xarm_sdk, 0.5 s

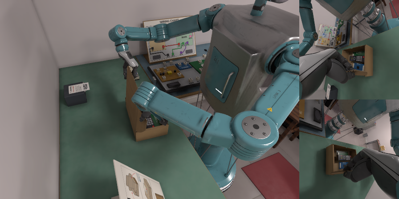R 531 -181 190, 30 15 -94, -69 71 -11, 1, tips 13 37 123, 21 47 124, 5 59 123. L 508 107 188, 32 -10 -94, 58 80 11, 1, tips 14 -36 123, 20 -47 124, 5 -56 124. Base. Camera 600 581 728, -18 -72 -67, -97 23 1
right.set_servo_cartesian([531.4, -181.1, 190.4, -173.1, 18.6, -133.5])
right.set_gripper_position(10)
right.move_thumb(13.4, 36.8, 123.4)
right.move_index(21.2, 46.6, 124.2)
right.move_middle(4.9, 59.2, 123.5)
left.set_servo_cartesian([508.4, 107.5, 188.1, 173.2, 18.8, 141.8])
left.set_gripper_position(6)
left.move_thumb(14.0, -35.9, 122.8)
left.move_index(20.3, -46.9, 123.6)
left.move_middle(5.0, -56.2, 124.0)
base.move(0.0, 0.0, 0.0)

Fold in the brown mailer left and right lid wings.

right.set_servo_cartesian([511.1, -165.5, 190.0, -179.3, 18.1, -153.2])
right.set_gripper_position(0)
right.move_thumb(19.5, 61.5, 113.5)
right.move_index(18.6, 30.9, 116.4)
right.move_middle(4.7, 53.2, 121.7)
left.set_servo_cartesian([490.8, 90.9, 187.9, 179.5, 18.4, 162.2])
left.set_gripper_position(0)
left.move_thumb(19.1, -57.9, 113.8)
left.move_index(19.4, -33.4, 116.4)
left.move_middle(4.1, -51.9, 122.6)
base.move(-0.1, 0.0, 0.0)
